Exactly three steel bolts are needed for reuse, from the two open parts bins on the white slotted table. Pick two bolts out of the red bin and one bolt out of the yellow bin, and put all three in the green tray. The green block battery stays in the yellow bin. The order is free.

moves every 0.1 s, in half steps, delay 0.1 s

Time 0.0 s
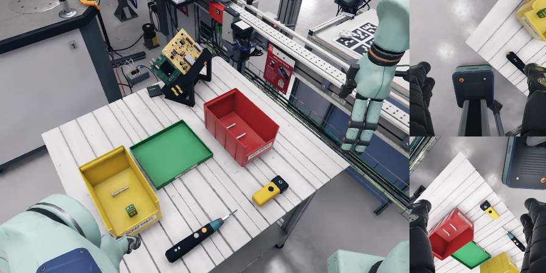C552 R588633368500600500482500402152t500408677i515590678m485590678e642528307 L458645273500600500518500598152t500592677i515409678m485409678e519547215

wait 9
R498500501500502500500
R492506506500510500500t500504500i500497500m500497500
R482512513499520498500t500507500i500493500m500493500
R469522523497534500500t500510500i500490500m500490500
R463528530497546500500t500510500i500490500m500489500
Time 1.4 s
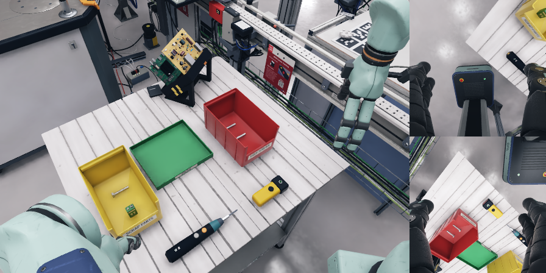C552 R585635370501600499472499404149t500414677i515585679m485585679e638527309 L458645273500600500518500598152t500592677i515409678m485409678e519547215

R456532535497554500500t500509500i500490500m500490500
R453534537497558500500t500507500i500489500m500490500
R451534538498558501500t500506499i500490499m500490499
R453534537498558501500t500506499i500490499m500490499
R453534537498560501500t500506500i500490500m500489500
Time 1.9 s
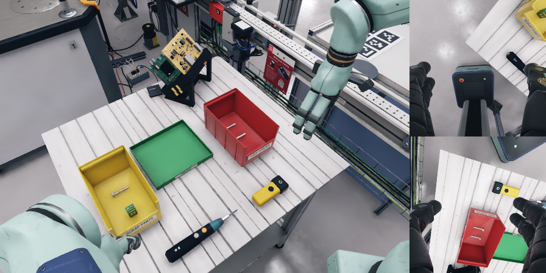C552 R572644379500600495428497431119t500427677i515568678m485568678e616524321 L458646273500600500518500598152t500592677i515409678m485409678e519547215

R453534537497560500500t500507500i500489500m500489500
R453534537497558500500t500508500i500488500m500489500
R451534538498558501500t500509500i500488500m500488500
R453534537498560501500t500509500i500488499m500488499
R453534537498560501500t500509500i500488493m500488493
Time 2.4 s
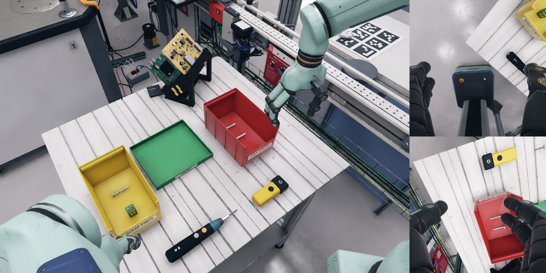C552 R559653390498600493402496480092t500438677i515552678m485552678e592527331 L458646273500600500518500598152t500592677i515409678m485409678e519547215

R453534537498558501500t500509500i500488488m500488488
R453534537497558500500t500509500i500489485m500489485
R453534537497558500500t500509497i500490488m500490488
R453536537498558501500t500510492i500491493m500491493
R456534535498558501500t500511488i500492498m500492498
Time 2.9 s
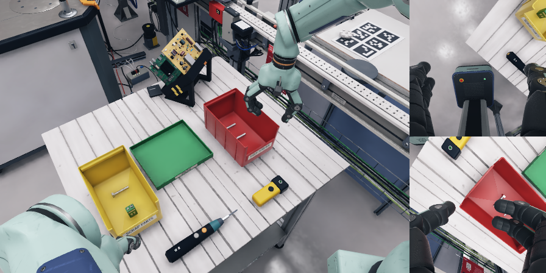C552 R546663400495600492407498535059t500452675i515533661m485533661e572536339 L458646273500600500518500598152t500592677i515409678m485409678e519547215

R461532531498558501500t500511485i500497500m500497500
R467530527498558501500t500510489i500496500m500496500e452534513
R471532521498558501500t500509494i500498500m500498500
R471542521498546501500t500507499
R471556521498532501500t500496504i500498500m500498500
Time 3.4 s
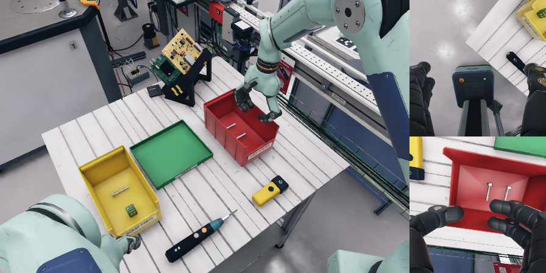C552 R537672407491599493438500579036t500468659i515527660m485527660e558547344 L458646273500600500518500598152t500592677i515409678m485409678e519547215

R474578522500518500500t500500501i500495498m500495498
R479594518t500503499i500500499m500500499
R487594510i500501500m500501500
R497582502
R500560500
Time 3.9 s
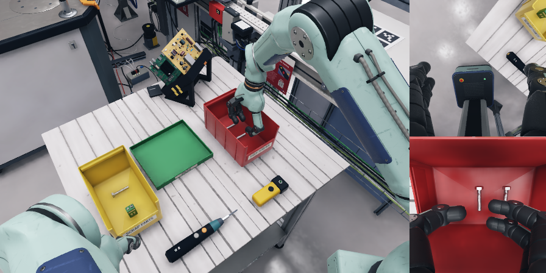C552 R531695412491599493448501585031t500471659i515525659m485525659e548563352 L458646273500600500518500598152t500592677i515409678m485409678e519547215

R500538500
R502518499
hold
hold
hold
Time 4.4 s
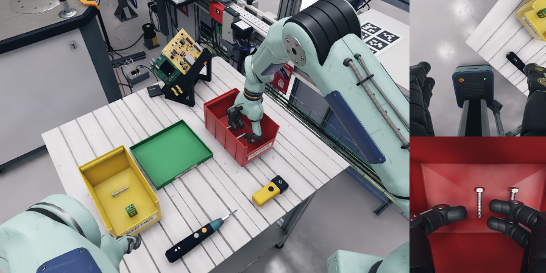C552 R531702412490599494448500585031t500472659i515526660m485526660e547568356 L458646273500600500518500598152t500592677i515409678m485409678e519547215

Rt500501500i500499500m500499500
R498504501500492500500t500505500i500496500m500496500
R497508500498486501500e498510504
R499512498498490501500t500501499i500499500m500499500
R500512500t500503498i500497499m500497499
R500510500t500501500i500499500m500499500
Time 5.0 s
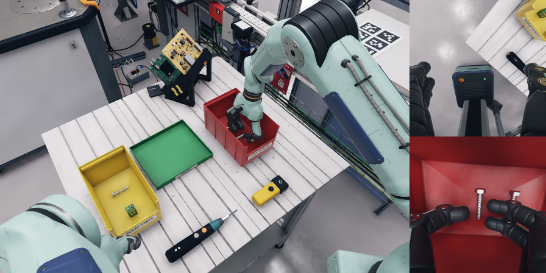C552 R531704412490599492442500582024t500476659i515522660m485522660e547570357 L458646273500600500518500598152t500592677i515409678m485409678e519548215

R499510498t500501500i500498500m500498500
R499512498i500500501m500500501
R499510498
R500510500
R500510500
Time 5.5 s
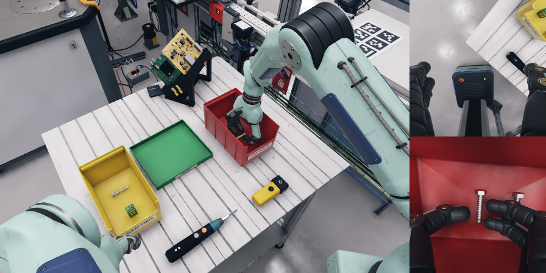C552 R531707412490599492442500581022t500477658i515521660m485521660e547572358 L458646273500600500518500598152t500592677i515409678m485409678e519547215

R500510500
R500510500
R500510500
R500500500
R502498499
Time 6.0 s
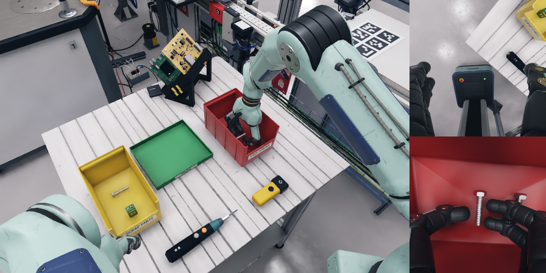C552 R530709412490599493442500581022t500477658i515522660m485521659e546574358 L458645273500600500518500598152t500592677i515409678m485409678e519547215

Rm500501501
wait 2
Rm500501501
Rt500501501i500499500m500500501
R502498499t500504501i500495500m500496501
R502498499502500499500t500505500m500495500
R502498499t500505500i500495500m500495500
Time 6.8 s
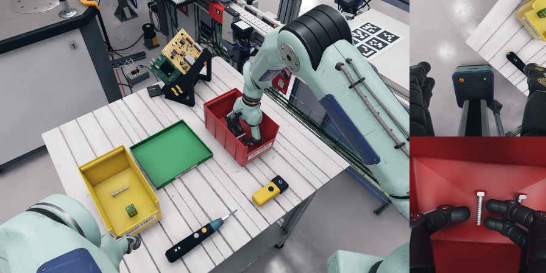C552 R531708412490599493442500581020t500478659i515520660m485521660e546573358 L458646273500600500518500598152t500592677i515409678m485409678e519548215

Rt500504500i500495500m500494500
Rt500503500i500495500m500495500
Rt500503500i500495500m500495500
Rt500504500i500495500m500494500
Rt500504500i500495500m500495500
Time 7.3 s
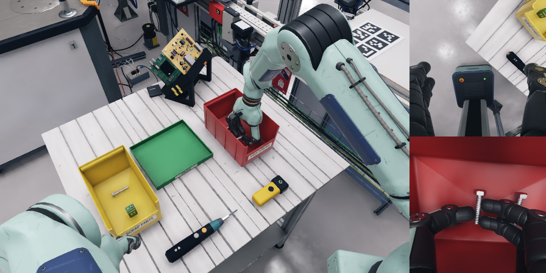C552 R531708412490599493442500581006t500484659i515513660m485513660e546573358 L458646273500600500518500598152t500592677i515409678m485409678e519547215

Rt500500499i500499499m500499499
Rt500502498i500497498m500498498
Rt500504497i500496497m500496497
R500496500
R500488500500498503500m500497499
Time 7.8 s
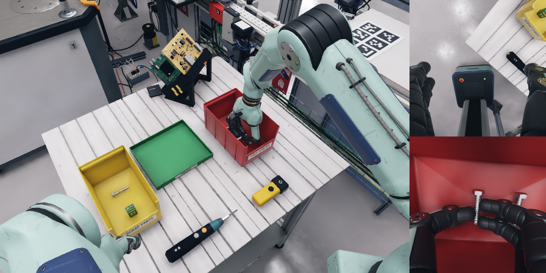C552 R531708412490599493442500581002t500485659i515511660m485510660e546573358 L458646273500600500518500598152t500592677i515409678m485409678e519548215

R498476501t500505498m500496499
R498464501i500496498
R495444504
R494422505t500506496i500495498m500495497
R488410504
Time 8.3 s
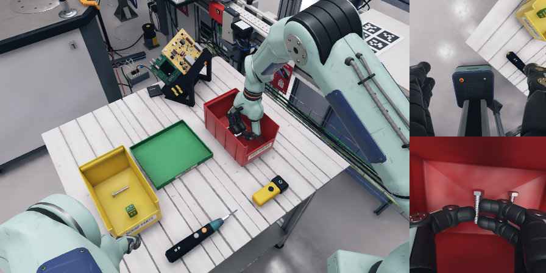C552 R530698412489599493441499581002t500486659i515510660m485510661e549564354 L458646273500600500518500598152t500592677i515409678m485409678e519548215

R481406501499500498500
R465410496t500508495i500494497m500494496
R448420491499502498500
R429436485499504498500e474484465
R416454480500504500500t500509494i500493496m500492496e465496466
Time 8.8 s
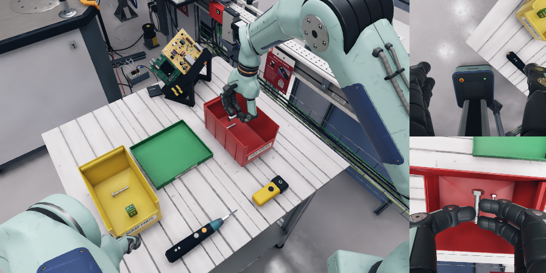C552 R523676412489599493442499581002t500486659i515510660m485510660e550555347 L458646273500600500518500598152t500592677i515409678m485409678e519548215

R408468476500504500500
R407476474500506500500
R407490474500506500500t500511494i500492496
R407508474498506501500t500511493i500491496m500491495
R419540478
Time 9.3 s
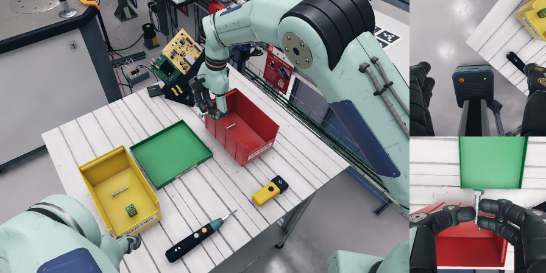C552 R499668406490599494446500584002t500486659i515510660m485510661e540557339 L458645273500600500518500598152t500592677i515409678m485409678e519547215

R439568485
R460586490t500512492i500490494m500490494
R475594493e464560509
R482598496501500502500t500513491m500489494e470562510
R486600498
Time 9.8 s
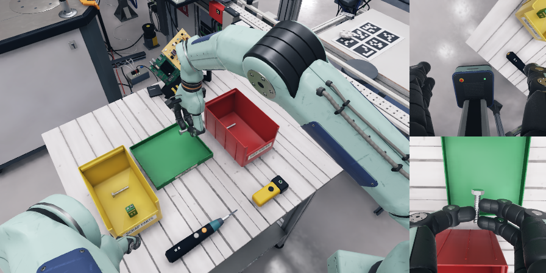C552 R483686401490599493447501585002t500486659i515510661m485510661e528572340 L458646273500600500518500598152t500592677i515409678m485409678e519547215

R489586498
R490568500
R493544498
R497524500
R500510500
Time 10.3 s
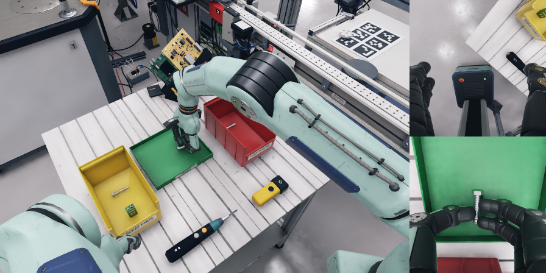C552 R480706401490599493447500585002t500486659i515510661m485510661e524586343 L458646273500600500518500598152t500592677i515409678m485409678e519548215

hold
hold
hold
R500498500t500508495i500493496m500493496
R500496500t500501499i500499499m500499499
R500492500t500499500i500501500m500501500
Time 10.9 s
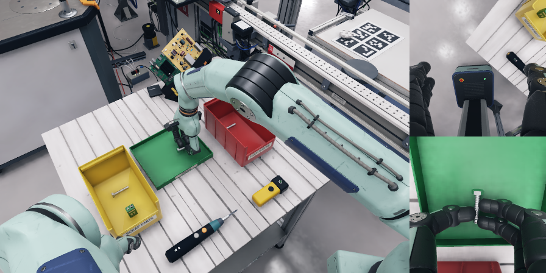C552 R480708401489599493447500585002t500486659i515510661m485510661e524586343 L458646273500600500518500598152t500592677i515409678m485409678e519548215

R500486500
R506472501t500498500i500502500m500502500
R512458503t500497500i500504500m500504500
R520436507t500494500i500507500m500507500
R527418510t500492500i500509500m500509500
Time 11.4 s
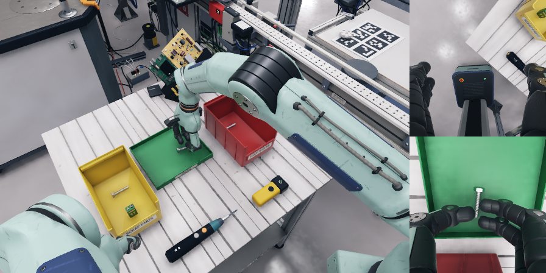C552 R481702401489599494447500585006t500484659i515512661m485512661e525582343 L458646273500600500518500598152t500592677i515409678m485409678e519548215

R533402511t500490500i500511499m500511499
R540400513t500490499i500512499m500512499e530436487
R553406518t500489501i500512500m500512500
R565418521500500497500t500489502i500512501m500512501
R583438528501500494500t500489508i500512507m500512507
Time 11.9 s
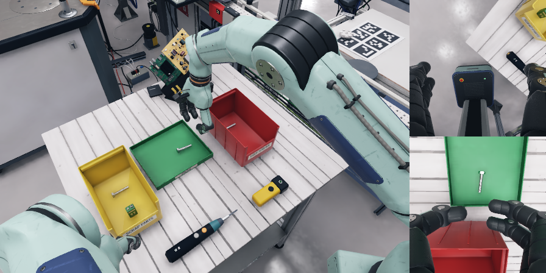C552 R493675405489599494447499585038t500469659i515529660m485529660e537561340 L458646273500600500518500598152t500592677i515409678m485409678e519548215

R593458531502500493500t500489512i500508509m500508509
R599480536502502493500t500489515i500510514m500510514
R601500535502502493500t500489510i500511512m500511512
R590534531502500493500t500492505i500510508m500510508
R569564523501500494500
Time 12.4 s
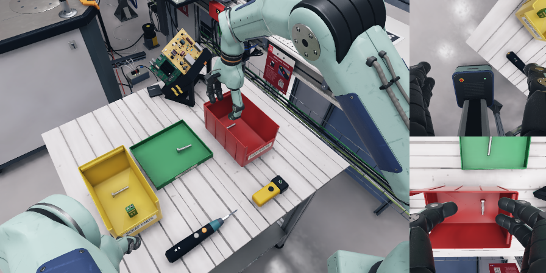C552 R516668413493600497448499585070t500452675i515545675m485545675e546554343 L458646273500600500518500598152t500592677i515409678m485409678e519548215

R541580515t500497500
R518578507502500499500t500500499e481540521
R506560501e481532511
R500538500t500501500
R500518500
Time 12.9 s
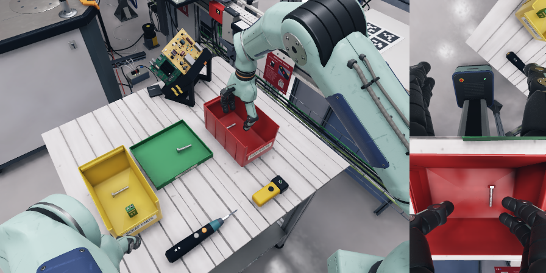C552 R526686417495600497448500585080t500448676i515550678m485550678e544563350 L458646273500600500518500598152t500592677i515409678m485409678e519547215

hold
hold
hold
hold
hold
R502516499500496500500
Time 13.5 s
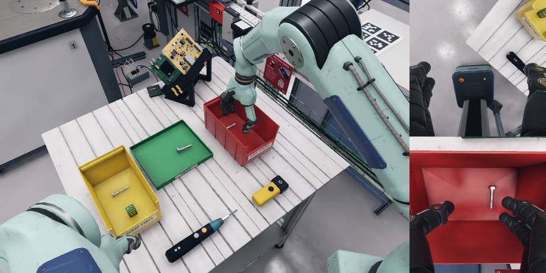C552 R526689417495600498448500585079t500448677i515550678m485550678e544564350 L458646273500600500518500598152t500592677i515409678m485409678e519547215

R503536500500492500500
R504556505499490498500
R500562507
R499550506500498500500
R500530503
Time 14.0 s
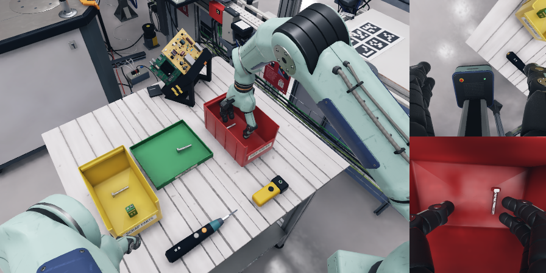C552 R526699418496600496443501582079t500448677i515550678m485550678e542572354 L458646273500600500518500598152t500592677i515409678m485409678e519547215

R504514495
R510504487
R515498479
R517498475
R517500475
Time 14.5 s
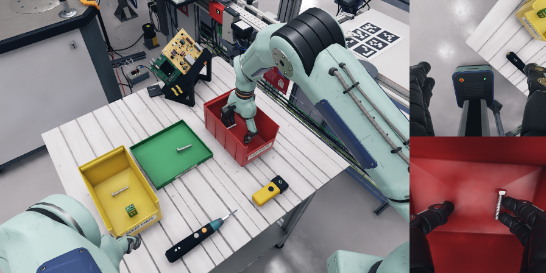C552 R528703416496600497443500582079t500448677i515550678m485550678e543572355 L458646273500600500518500598152t500592677i515409678m485409678e519548215

R517500475
R513498480
R511498484
R506500491
hold
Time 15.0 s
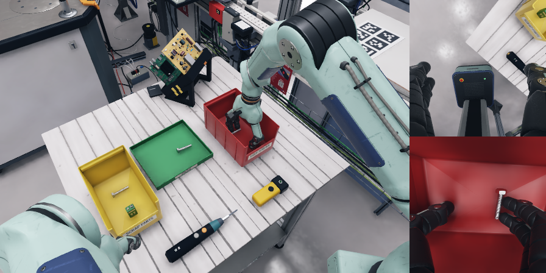C552 R532703410496600497443500582079t500448677i515550678m485550678e545568353 L458646273500600500518500598152t500592677i515409678m485409678e519548215

hold
R495498506498500501500t500502500i500498500m500498500
R488494514498502504500t500505498i500495498m500495498
R481492524498502507500t500509493i500491493m500491493
R477492529496504508500t500511488i500489488m500489488
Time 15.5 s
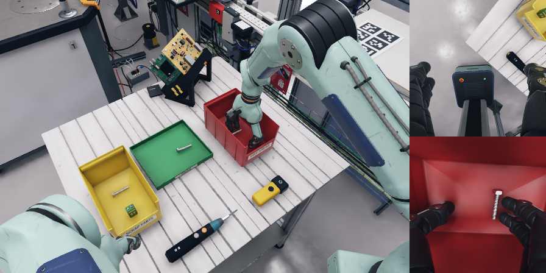C552 R531703411495600496444500583076t500450676i515548677m485548677e545568354 L458646273500600500518500598152t500592677i515409678m485409678e519547215

R482494526496504505500t500511485i500489485m500489485
R486496515498502504500t500510488i500490489m500490489
R493498508t500507493i500490494m500490494
Ri500496498m500496498
Rt500503499i500497499m500497499
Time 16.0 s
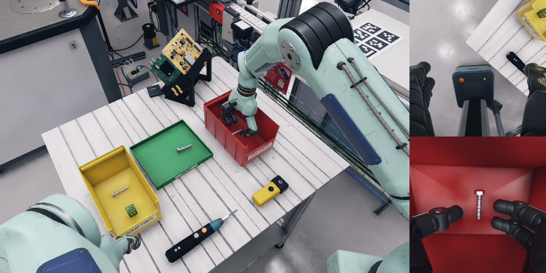C552 R527701417490599494446500584042t500467659i515531661m485531661e546572357 L458646273500600500518500598152t500592677i515409678m485409678e519547215

Rt500503500i500497499m500497499
Rt500495504i500498499m500498499
Rt500502499i500494499m500494499
R500502500t500504500i500498501m500498501
R501516502498498501500t500507499i500496501m500496501
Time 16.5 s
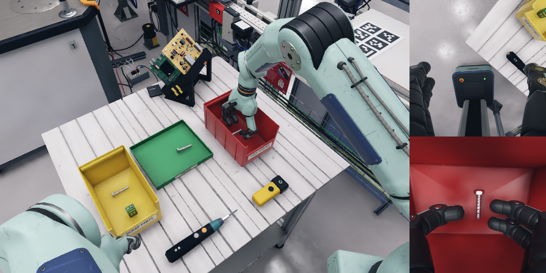C552 R527702417490599494446500584035t500468659i515525659m485525659e546572357 L458646273500600500518500598152t500592677i515409678m485409678e519547215

R502532503498494501500t500505500i500496501m500496501
R502532503t500504500i500495500m500495500
R501522502t500503500i500495500m500495500
R500508500500500500500t500504500i500495500m500495500
R502502499t500504500i500495500m500495500
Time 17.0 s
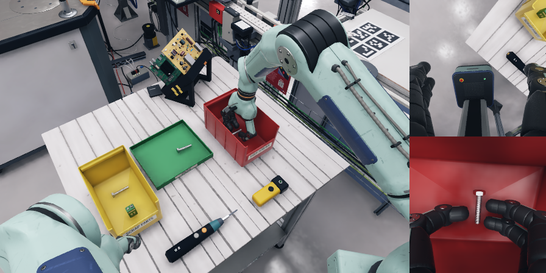C552 R527708417490599493443500582021t500476659i515520660m485520660e546577360 L458646273500600500518500598152t500592677i515409678m485409678e519547215

Rt500504500i500495500m500495500
Rt500504500i500495500m500495500
Rt500504500i500495500m500495500
Rt500505500i500495500m500495500
R500500500t500505500i500495500m500495500
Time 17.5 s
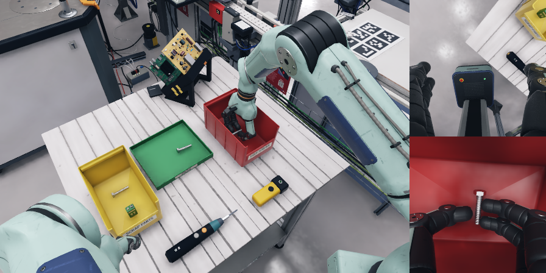C552 R527708417490599493443500582009t500481659i515513660m485513660e546577360 L458646273500600500518500598152t500592677i515409678m485409678e519547215

Rt500505500i500495500m500495500
Rt500500499i500499499m500499499
Rt500504496i500496497m500496497
Rt500507495i500494496m500494496
R500494500t500506496i500495497m500496497
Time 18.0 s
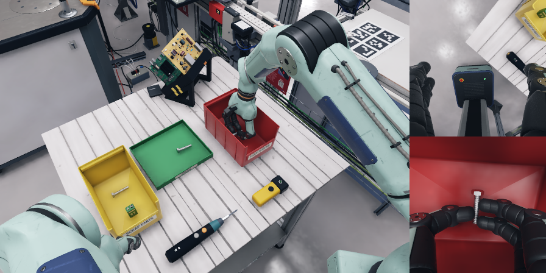C552 R527708417490599493443500582002t500484659i515509660m485509660e546577360 L458646273500600500518500598152t500592677i515409678m485409678e519548215

R500486500t500507496i500494497m500495497
R500474497t500508496m500494497
R500458497e500470483
R501434494t500509495i500493496m500493497e504456475
R500414493
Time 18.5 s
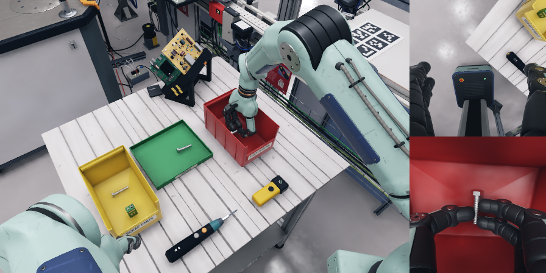C552 R527703417490599493443500582002t500485659i515509660m485509660e547573358 L458646273500600500518500598152t500592677i515409678m485409678e519547215

R497402490
R492398489t500510494i500492496m500492496
R470406480
R447420469t500512493i500491495m500491495
R423448463499502498500
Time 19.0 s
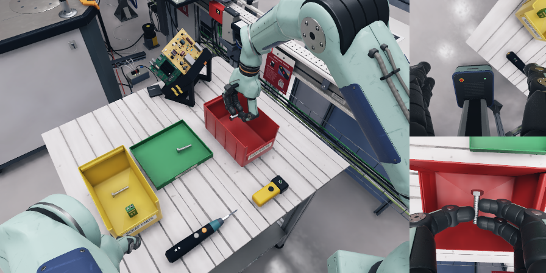C552 R523675413489599493443500582002t500485659i515509660m485509660e550555346 L458645273500600500518500598152t500592677i515409678m485409678e519548215

R409472458
R402490458500502500500t500513492i500490494m500490494e451508464
R402496458500504500500
R402498458
R402498458500502500500
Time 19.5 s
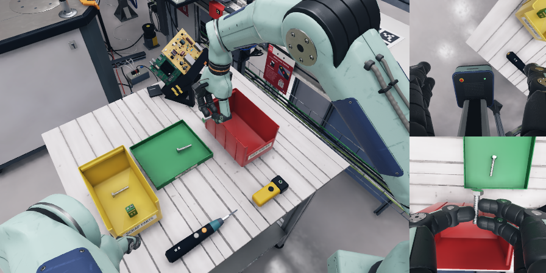C552 R501670403490599493445500584002t500485659i515509660m485509660e541555339 L458645273500600500518500598152t500592677i515409678m485409678e519547215

R402504458500502500500
R405514458500502500500
R411534461501502502500
R422556465
R440578472
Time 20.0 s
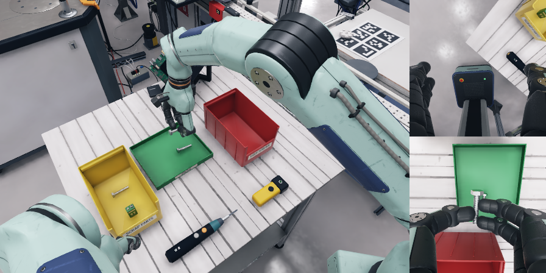C552 R475673392490599494447500585002t500485659i515509660m485509660e528564332 L458646273500600500518500598152t500592677i515409678m485409678e519547215

R456592480
R465600483e464570502
R470598487
R476584491
R482566493
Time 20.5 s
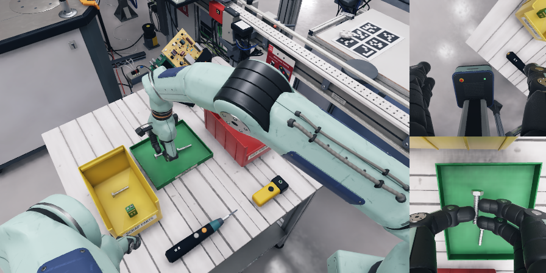C552 R462697386491599493447501585002t500485659i515509660m485509660e517583332 L458646273500600500518500598152t500592677i515409678m485409678e519548215

R490542497
R496522498
hold
hold
hold
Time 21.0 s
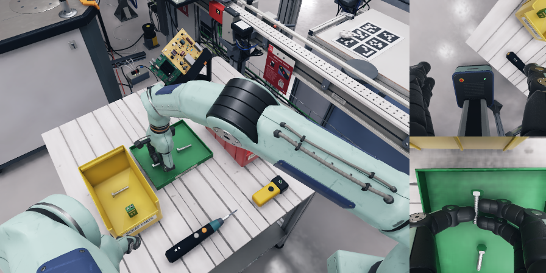C552 R459708385490599494447500585002t500485659i515509660m485509660e515590333 L458646273500600500518500598152t500592677i515409678m485409678e519548215

hold
Rt500507496i500494497m500494497
R500496500t500499500i500499500m500499500
R500492500i500501500m500501500
R500486500t500499500
R498474497t500499500i500502500m500502500
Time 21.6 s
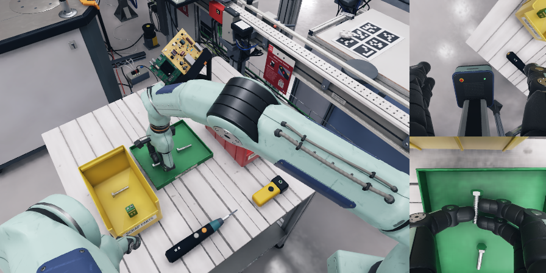C552 R459707385490599494447500585002t500484659i515509660m485509660e515589332 L458646273500600500518500598152t500592677i515409678m485409678e519548215

R495458494t500497500i500505500m500505500
R493436490t500494500i500508500m500508500
R492416489t500492500i500511500m500511500
R490402487t500490500i500512500m500512500
R487398485499502498500t500489501i500512500m500512500
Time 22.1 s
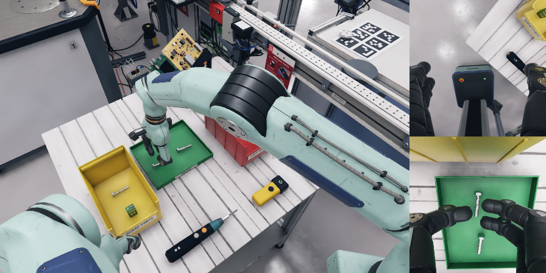C552 R457691383489599494447499585019t500477659i515519660m485519660e518577328 L458646273500600500518500598152t500592677i515409678m485409678e519548215

R479400475t500489501i500512500m500512500e507456470
R474406465499502498500t500489503i500512501m500512501e503462463
R465426449499512498500t500489508i500512507m500512507
R455450436499526498500t500489512i500510511m500510511
R447476425500534497500t500490513i500511515m500511515
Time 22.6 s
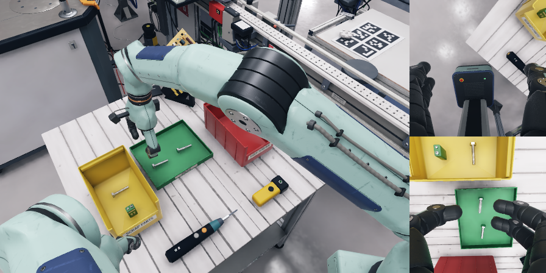C552 R450667373489599494454500589054t500460665i515537665m485537664e518567318 L458646273500600500518500598152t500592677i515409678m485409678e519548215

R443494420500536497500t500490509i500509511m500509511
R445510426500536497500i500506506m500506506
R452526438502534499500i500505502m500505502
R458550449500524500500m500503501
R462570459500512500500t500501500
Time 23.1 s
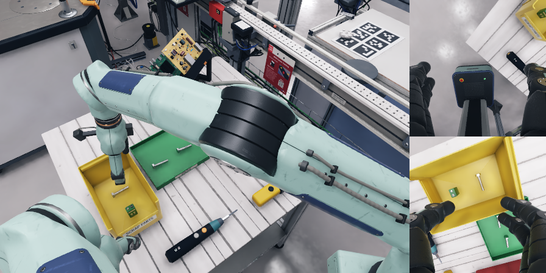C552 R437667355490599498482500598077t500449677i515548678m485548677e512572305 L458646273500600500518500598152t500592677i515409678m485409678e519548215

R471580477
R481576491t500499500e479552498
R490558500t500499500e487538502
R496536501e492522503
R498516501e497510500
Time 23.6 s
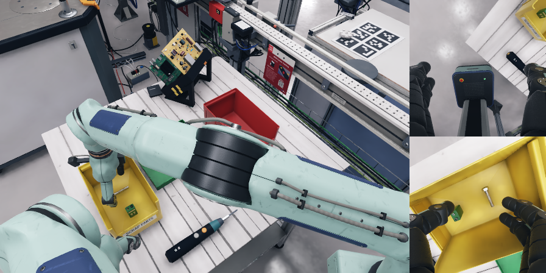C552 R430686350491600499488500599080t500448677i515550678m485550678e505585303 L458646273500600500518500598152t500592677i515409678m485409678e519547215

hold
hold
hold
hold
R500516500500498500500t500498500i500502500m500502500
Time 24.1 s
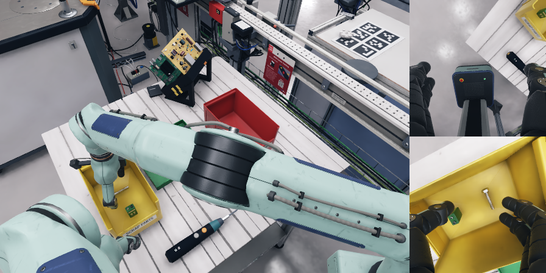C552 R430688350490599499487500599080t500448677i515550678m485550678e505587303 L458646273500600500518500598152t500592677i515409678m485409678e519548215

R501536502t500495500i500505500m500505500
R501556502500496500500t500492500i500508500m500508500
R501564502500494503500
R500552500
R502532499500498500500
